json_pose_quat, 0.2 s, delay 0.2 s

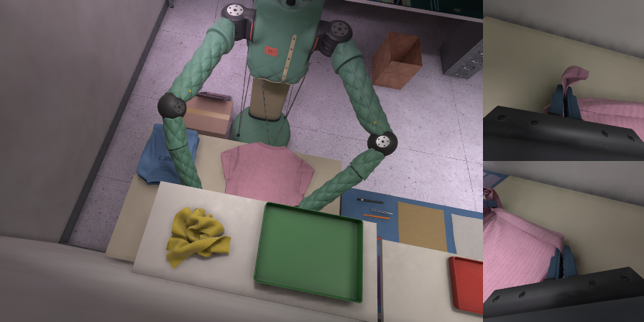R 1034 -120 37, 50 60 -63, 73 -68 -7, 4. L 1032 228 38, 77 0 -64, 0 -100 1, 5. Camera 1159 -45 1434, -38 -3 -93, -18 98 4
{"right": {"position": [1.034, -0.120, 0.037], "rotation": [0.200, -0.832, -0.350, -0.382], "gripper": 0.004}, "left": {"position": [1.032, 0.228, 0.038], "rotation": [0.002, 0.906, 0.002, 0.423], "gripper": 0.005}}

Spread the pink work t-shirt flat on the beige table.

{"right": {"position": [1.056, -0.119, 0.034], "rotation": [0.200, -0.832, -0.349, -0.383], "gripper": 0.000}, "left": {"position": [1.055, 0.227, 0.034], "rotation": [0.000, 0.906, 0.002, 0.423], "gripper": 0.000}}
